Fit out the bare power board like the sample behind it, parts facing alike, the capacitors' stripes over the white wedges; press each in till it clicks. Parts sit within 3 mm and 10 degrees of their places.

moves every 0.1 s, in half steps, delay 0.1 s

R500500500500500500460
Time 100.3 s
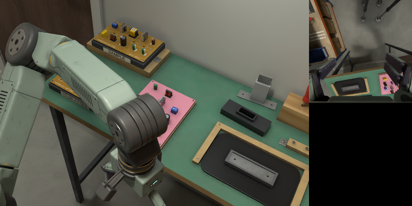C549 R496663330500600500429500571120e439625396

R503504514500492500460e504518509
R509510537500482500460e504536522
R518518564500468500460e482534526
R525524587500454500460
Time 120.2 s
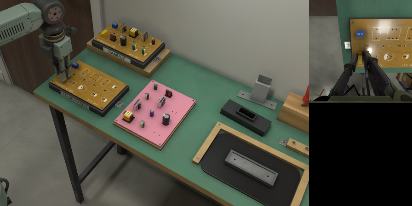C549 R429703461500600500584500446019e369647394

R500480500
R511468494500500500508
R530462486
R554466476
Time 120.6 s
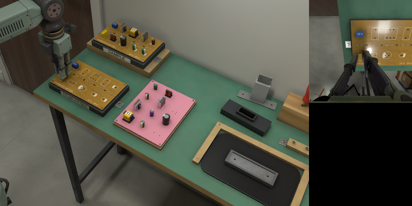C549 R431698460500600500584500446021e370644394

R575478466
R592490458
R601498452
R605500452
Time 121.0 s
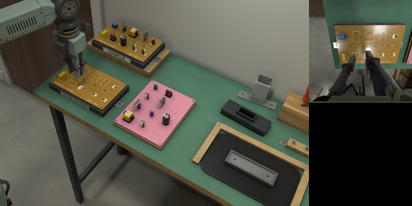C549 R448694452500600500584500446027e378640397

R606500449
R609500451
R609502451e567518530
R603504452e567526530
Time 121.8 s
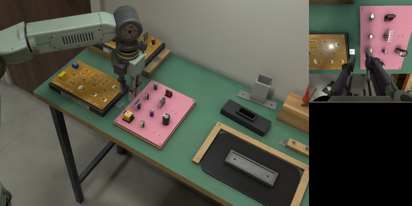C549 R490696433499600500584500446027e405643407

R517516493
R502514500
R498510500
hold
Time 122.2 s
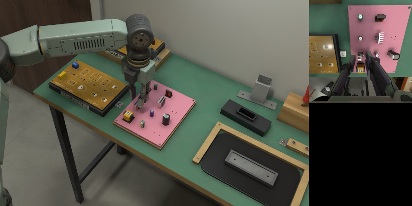C549 R493699432500600500584500446027e407644407

hold
hold
R500518500500498500500
R500534500
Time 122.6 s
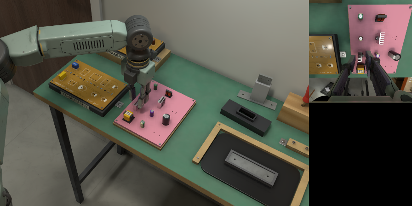C549 R493701431500600500584500446027e406644407

R500532500
R500518500
R500508500
hold
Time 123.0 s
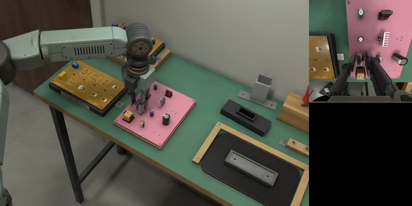C549 R493706431500600500584500446027e406646408

hold
R500500500500500500480
hold
hold
hold
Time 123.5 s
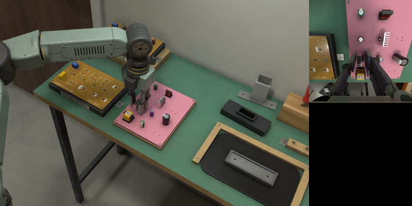C549 R493706431500600500584500446019e406646408

hold
hold
hold
hold
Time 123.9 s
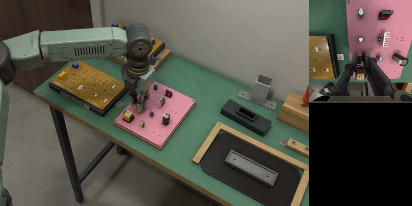C549 R493706431500600500584500446015e406647408

hold
hold
R500472500
R496446503
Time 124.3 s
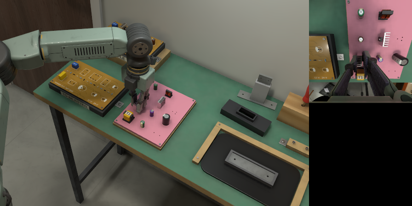C549 R493705431500600500584500446015e406646408

R482444514
R465460529
R444476547500500500500
R426486561
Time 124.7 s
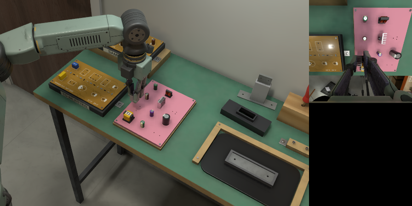C549 R488695436500600500584500446015e402642406

R413494569
R406500575
R403502577
R406502575
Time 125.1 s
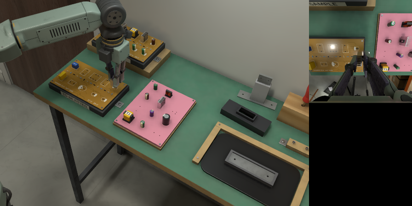C549 R470694450500600499584500446015e392644404

R410504572
R420508564
R436512551
R452518538
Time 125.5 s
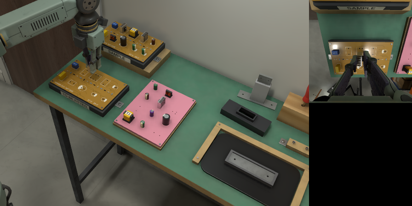C549 R451695465500600499584499446015e386646403

R475524521
R491526508
R500520500
R502512500
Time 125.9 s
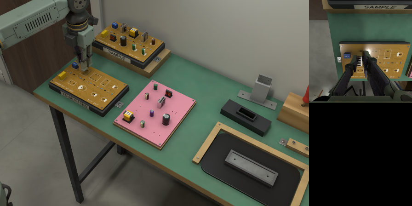C549 R446700468500600500584500446015e385649403

hold
hold
hold
R500502500
R500504500
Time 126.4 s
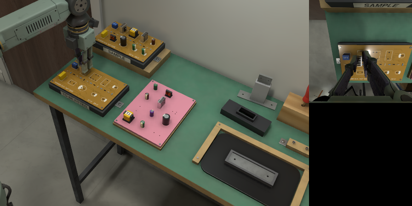C549 R447701468500600500584500446015e385649403

R500510500
R500512500
R500510500
hold
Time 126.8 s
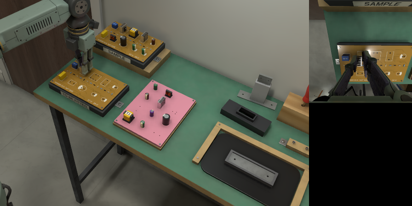C549 R447702468500600500584500446015e385650403

hold
R500522500
R500536500
R500540500
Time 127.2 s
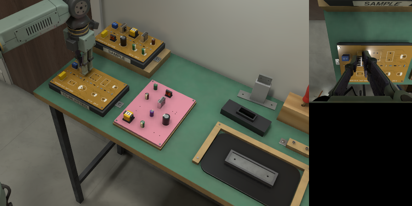C549 R446703468500600501584501446015e384650403

R500536500
R500518500
R500500500
R500496500
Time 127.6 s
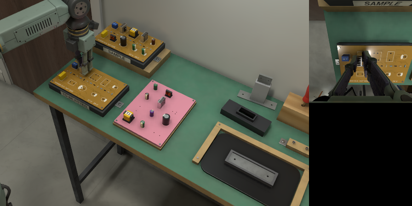C549 R446703468500600501584500446015e384650403

hold
hold
R500496500500500500510
R500496500500500500508
hold
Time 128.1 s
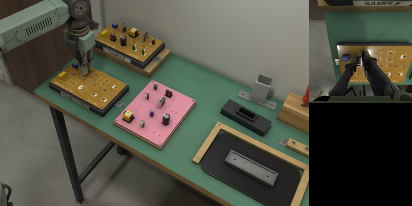C549 R446703468500600501584500446016e384650403

hold
hold
hold
R500490500
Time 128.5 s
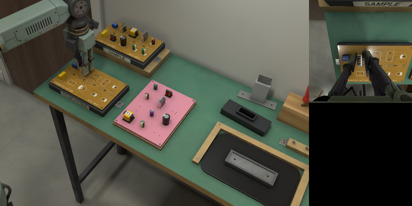C549 R446702468500600500584500446023e384650403

R500472500
R513462495500508500503
R534468487500522500500
R561480480500538500500
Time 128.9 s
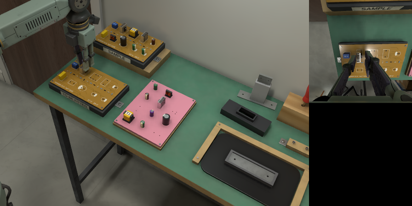C549 R450696467500600500580500440026e387647403

R585488474500552500500
R602492469498564500500
R613496464498572500500
R619500463500574500500
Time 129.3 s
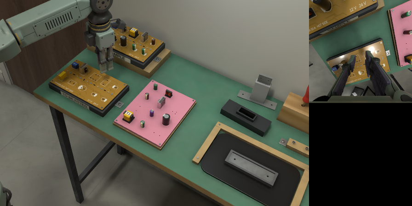C549 R470694461500600500547500412026e400647407

R621502461502576500500
R619502461500574500500
R619500463500574500500
R615502464500574498500
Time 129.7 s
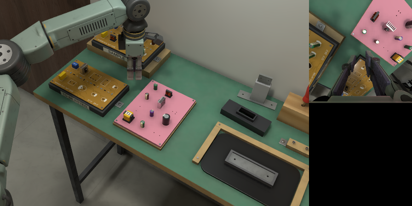C549 R496694453499600500493500400026e419649409

R607506466500570498500
R590514471502558500500
R575526476502546500500
R546530485500528498500
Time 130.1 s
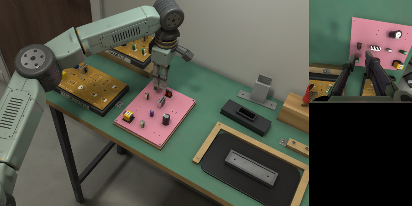C549 R516697447499600500451500413026e436651408

R520526496500512498500
R502514502
R500508500
R500504500500500500500
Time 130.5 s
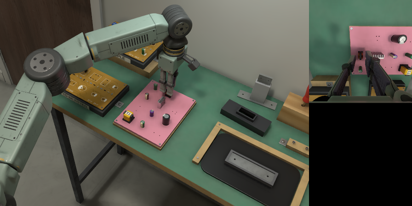C549 R518701446500600500446500416026e438653408

hold
hold
hold
R500516500
R500530500
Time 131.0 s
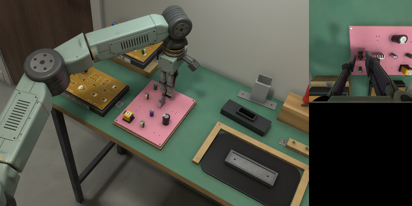C549 R518701446500600500446500416026e438654408

R500528500
R498516500
hold
hold
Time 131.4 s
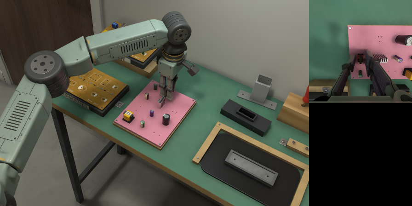C549 R518706446500600500446500416026e437656409

hold
R502500500500500500480
hold
hold
hold
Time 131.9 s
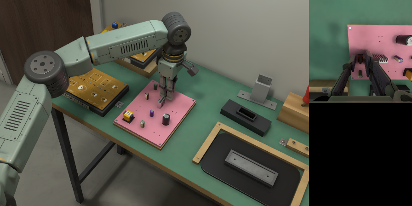C549 R518706446500600500446500416017e437656409

hold
hold
hold
hold
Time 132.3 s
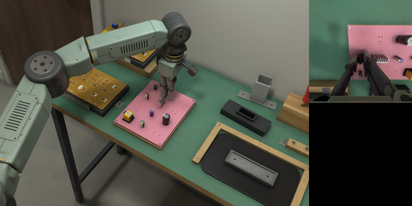C549 R518706446500600500446500416014e437656409

hold
hold
R500490500
R500478500
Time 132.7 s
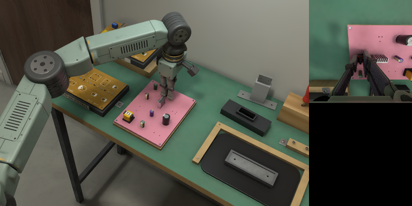C549 R518706446500600500446500416014e437656409

R500464500
R494456501
R474450503
R448452506
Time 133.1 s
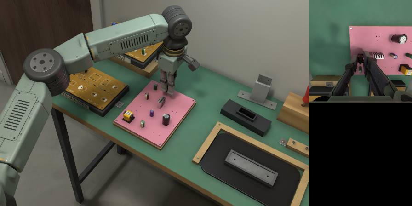C549 R518698446500600500446500416014e436651408

R416466510
R394482512
R377494515
R368498515
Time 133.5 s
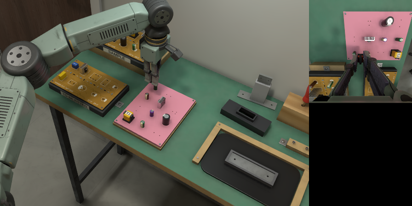C549 R499692448500600501446501416014e416648409

R363500516
R363500516
R364502515
R364502515
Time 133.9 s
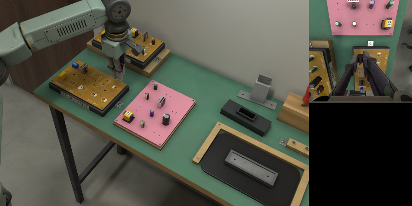C549 R471692451500600500446501416014e391649405

R370504514
R383510514
R408522511
R432532509
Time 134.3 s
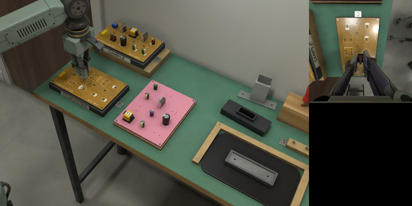C549 R445693454500600500446500416014e374651399

R462536505
R488532502
R500522500
R500512500
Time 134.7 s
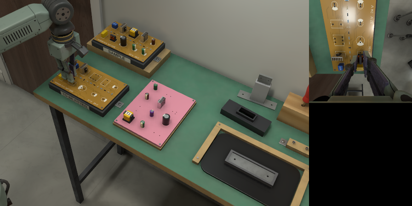C549 R438700455500600500446500416014e370655397

hold
hold
hold
R502502500
R502504500
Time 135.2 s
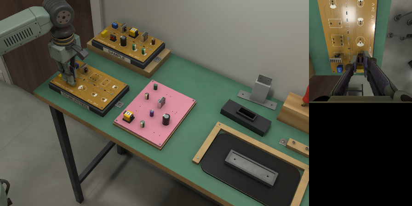C549 R438701455500600500446500416014e370655397

R500508500
R500512500
R500510500
hold
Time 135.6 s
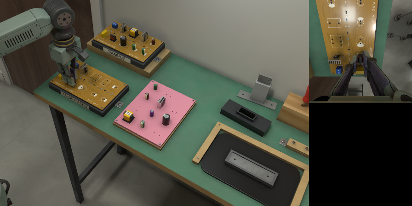C549 R438703455500600500446500416014e370656397

hold
R500514500
R500522500
R500524500
hold
R500512500
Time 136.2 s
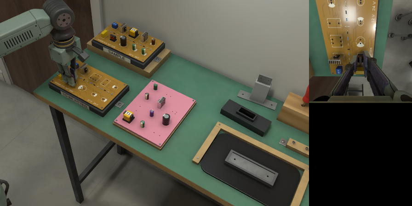C549 R438703455500600501446501416014e370656397

R500500500
R500498500
hold
hold
hold
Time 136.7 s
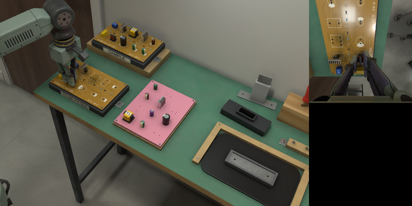C549 R438703455500600500446500416014e370656397

R500494500e500506502
R500490500e500500500
R500492500e500500500
Re500500500
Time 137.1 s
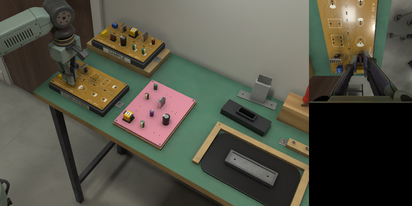C549 R438701455500600500446500416014e370656397

hold
hold
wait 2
R500504500
R500510500
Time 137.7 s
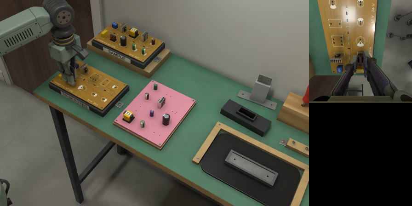C549 R438701455500600500446500416014e370656398

R500514500
hold
R500504500
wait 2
R500518500
R500530500
